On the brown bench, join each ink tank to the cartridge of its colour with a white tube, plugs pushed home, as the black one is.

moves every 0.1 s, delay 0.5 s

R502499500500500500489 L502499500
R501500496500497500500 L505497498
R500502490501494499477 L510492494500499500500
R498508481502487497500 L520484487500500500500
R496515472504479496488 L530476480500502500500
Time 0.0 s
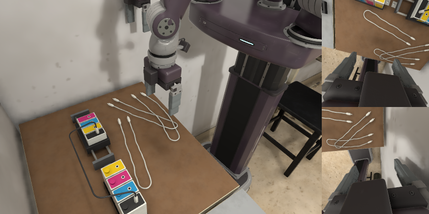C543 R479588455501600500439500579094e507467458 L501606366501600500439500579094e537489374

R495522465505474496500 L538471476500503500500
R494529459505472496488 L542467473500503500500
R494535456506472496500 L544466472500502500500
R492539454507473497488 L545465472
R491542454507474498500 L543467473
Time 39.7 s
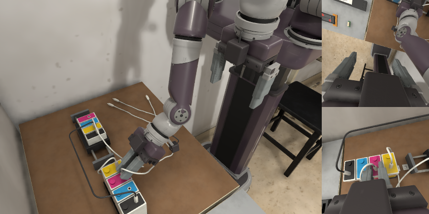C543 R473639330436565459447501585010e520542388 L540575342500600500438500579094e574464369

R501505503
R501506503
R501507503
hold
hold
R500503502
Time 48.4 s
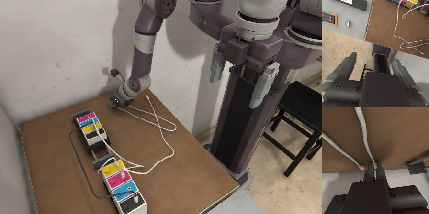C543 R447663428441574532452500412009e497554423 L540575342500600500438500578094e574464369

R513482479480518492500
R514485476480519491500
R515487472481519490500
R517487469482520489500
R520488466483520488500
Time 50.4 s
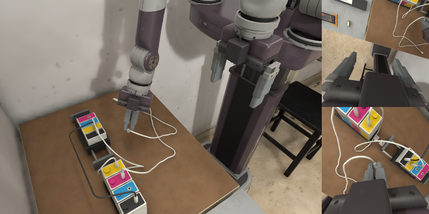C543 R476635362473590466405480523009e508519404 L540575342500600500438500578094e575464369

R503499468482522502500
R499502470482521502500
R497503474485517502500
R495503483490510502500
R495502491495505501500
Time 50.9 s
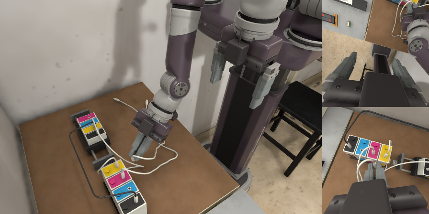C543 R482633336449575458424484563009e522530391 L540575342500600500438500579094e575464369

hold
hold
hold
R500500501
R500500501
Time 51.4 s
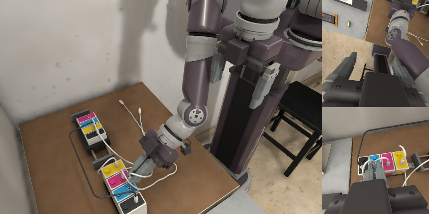C543 R480635323434563458446500584009e526542387 L540575341500600500438500579094e575464369

R500500501
R500502501
R500505501499500501500
R500506501
R500507501
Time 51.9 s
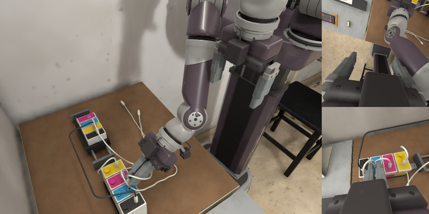C543 R480635322434562458447501585009e526543387 L540575342500600500438500578094e575464369

R500507501
R501506502
R501506502
R501506502
hold
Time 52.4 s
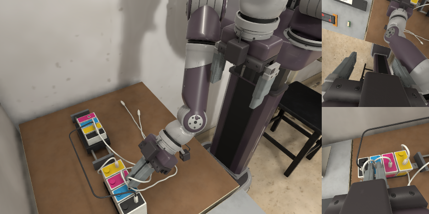C543 R479638322433562458447501585009e526547387 L540575342500600500438500578094e575464369

hold
hold
hold
hold
R501507502
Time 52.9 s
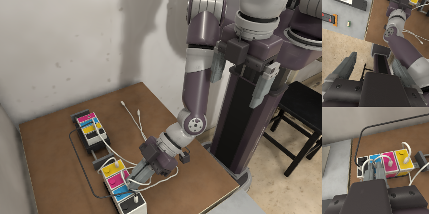C543 R479639322433560457447501585009e527549387 L540575342500600500438500579094e575464369

R501508503
R501510503
R501510503
hold
R501507503
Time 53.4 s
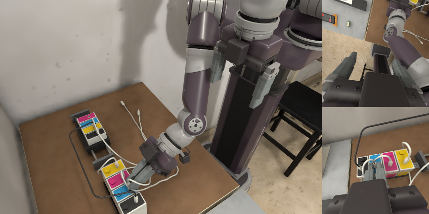C543 R479639322433560457447501585009e527549387 L540575342500600500438500579094e575464369

hold
hold
hold
hold
hold
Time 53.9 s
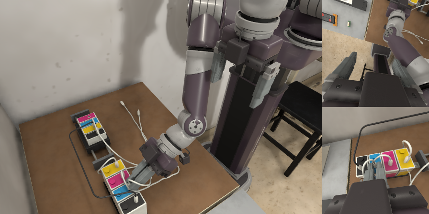C543 R479640322432560457447501585009e527550387 L540575342500600500438500578094e575464369

R500504502
R500501501
R500499501
R500498501
hold
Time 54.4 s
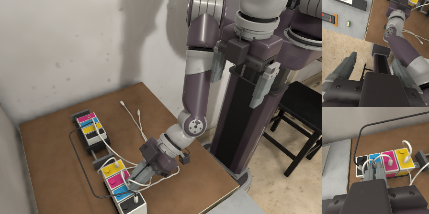C543 R479640322432560457447501585009e527550387 L540575342500600500438500578094e575464369

R500498501499500500510
R500498501499500500508
hold
hold
hold
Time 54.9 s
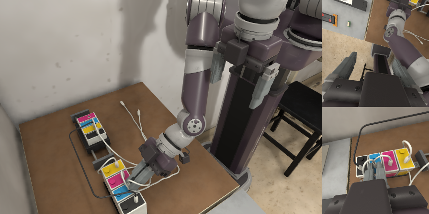C543 R479640322434562458447501585009e526549387 L540575341500600500438500578094e575464369

hold
hold
hold
hold
hold
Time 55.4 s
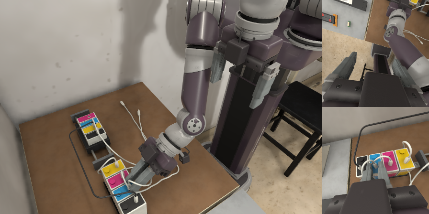C543 R479640322434562458447501585017e526548387 L540575342500600500438500578094e575464369

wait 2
Re501505505
hold
R502498503e502503505
R505497505e503499505 Le501502501
R512491508
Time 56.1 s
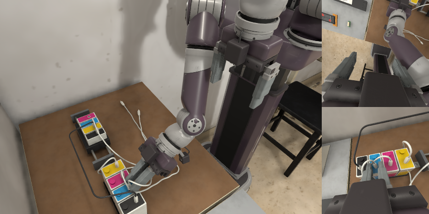C543 R479640322434562458447501585017e526549387 L540575342500600500438500578094e575464369

R520486514
R521483520503496498500
R514491529508489493500
R506498537511483488500
R500503543512479485500e474470531
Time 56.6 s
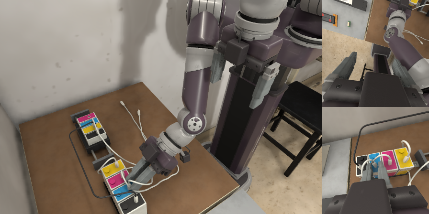C543 R481640323434562457447501585017e528548390 L540576342500600500438500578094e575464369

R498505545511480485503
R498506543510484486500
R498507540509487487500
R497507540512489489500
R495507540517490493500
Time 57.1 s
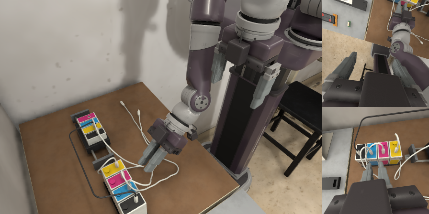C543 R488635337450573454432500573017e524531399 L540575342500600500438500579094e574464369

R494507539520491495500
R494508542523491494500e471478473 Le500500500
R494509547525489493500e476491487
R493509549527487494500e482502494
R493508547527486495500
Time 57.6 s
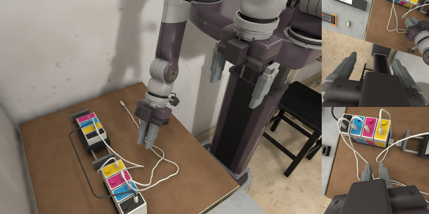C543 R487638358480590460416505554020e515527413 L540575342500600500438500578094e574464369

R493508543526485496500
R494508539525483497500
R494508534524481497500
R494508531523480497500
R494510529522481496500
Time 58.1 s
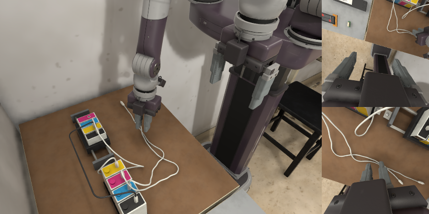C543 R484643380495600499406496535020e504524406 L540575342500600500438500579094e574464369

R494513528520482496500
R496514521514487498500
R498514513507494499500
R499509507502499500500
hold
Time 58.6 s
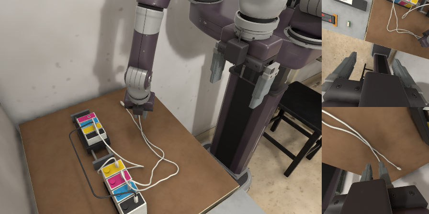C543 R481648398496592538400495500020e502535402 L540575342500600500438500579094e574464369

hold
hold
hold
hold
R500499500
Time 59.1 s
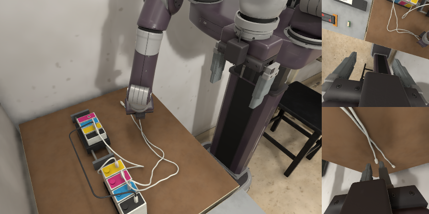C543 R479654406493585552401500486020e501543401 L540575342500600500438500579094e574464369

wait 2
R500502504
R500505509
R499509516
R498512521
R498514520
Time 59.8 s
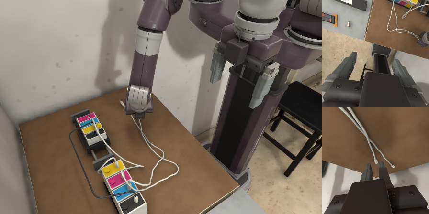C543 R479654405492585552401500485020e501543401 L540575342500600500438500579094e574464369

R498513516
R499511510
R500509505
R501506502
R500503500
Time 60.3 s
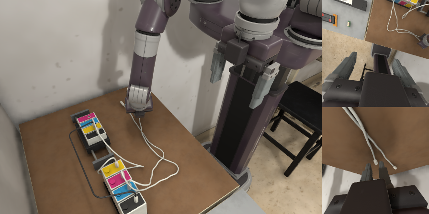C543 R478660414493585552401500486020e499546404 L540575342500600500438500578094e574464369

hold
hold
R500501500500501500480
hold
R499501500499500501500
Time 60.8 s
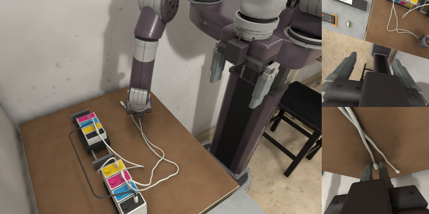C543 R478663416493585553401500486020e498550405 L540575342500600500438500579094e574464369

hold
hold
hold
R500496502
R500488502
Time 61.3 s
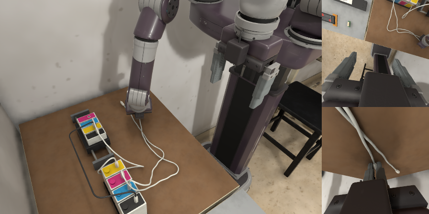C543 R478663415493585552401500486009e498550405 L540575342500600500438500578094e574464369

R500475500497504500500
R501466499494509500500
R500467498490515499500
R498473497486520499500
R494479495483523500500
R492482494481523501500
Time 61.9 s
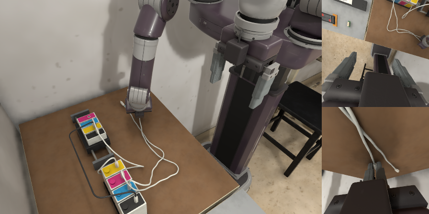C543 R478659415493586551401499488009e498544406 L540575342500600500438500579094e574464369

R490483493480522503500
R488483492480521506500
R484484491481519510500
R481485490481516513500
R478486489482514516500e510489520 Le499500499
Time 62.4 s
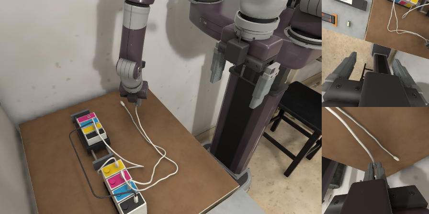C543 R476646413505595530402500518009e491525415 L540575342500600500438500578094e574464369

R475486490484513518500e526501526 Le499499499
R478489492486511516500
R482492494489509513500
R484494494490507511500
R483494492488507512500
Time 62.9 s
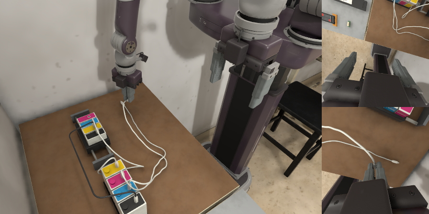C543 R466638407490599492415496553009e491515425 L540575342500600500438500578094e574464369

R478494490484509515500
R474494488481510517500
R473495488480510518500e493522498
R473497487479510518500e487527493 Le501500501
R472500486479509517500
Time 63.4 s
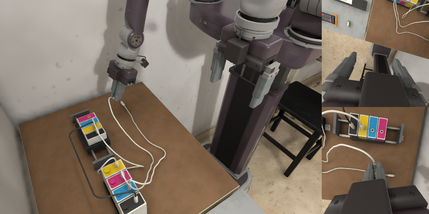C543 R456634403463590475428489568009e499518432 L540575342500600500438500579094e574464369

R474502486482506514500
R482503490489503508500
R491502494495501503500
R497501498
hold
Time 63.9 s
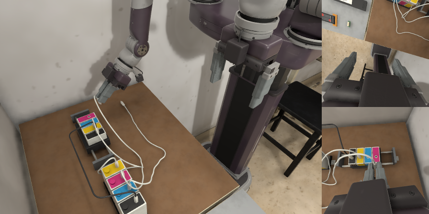C543 R442632397436565459443495582009e495530431 L540575342500600500438500579094e574464369

hold
R501499500
R501501500
R501504500
R501507500
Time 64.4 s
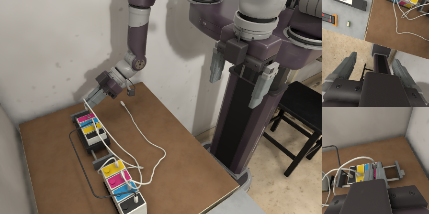C543 R435634393428551454447501585009e493538431 L540575342500600500438500579094e574464369

R501511499
R501514499
R502512500
R502509500
R502507501
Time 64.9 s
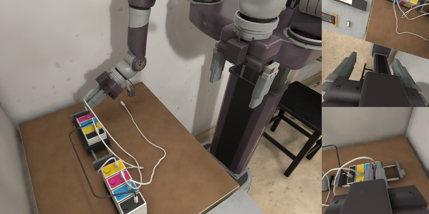C543 R435635393428552454447501585009e493539430 L540575342500600500438500579094e574464369

R501506501
R502507501
R502506501
R502505501501500499500
hold
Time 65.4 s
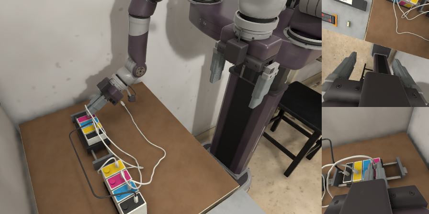C543 R435641393428551454447501585009e493545430 L540575342500600500438500579094e574464369

hold
R502506501
R502508501
R502509501
R502507501
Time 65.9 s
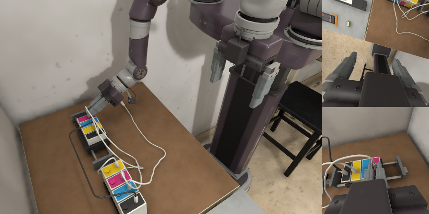C543 R435642393427550454447501585009e493547430 L540575342500600500438500579094e574464369

hold
hold
hold
R502504501
R502501501
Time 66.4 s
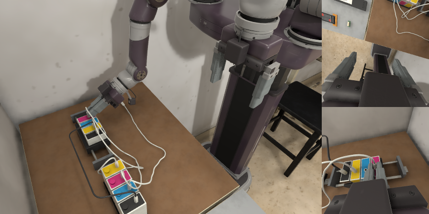C543 R435643393427549454447501585009e493548429 L540575342500600500438500579094e574464369

R501499501
hold
R501498500
R501498500500500500510
R501498500500500500508
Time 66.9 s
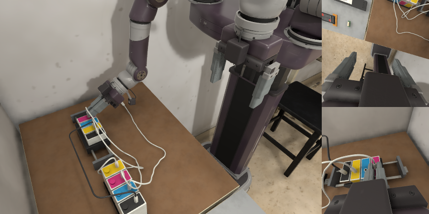C543 R435643393427550454447501585009e493548429 L540575342500600500438500578094e574464369

hold
hold
R501499501
hold
hold
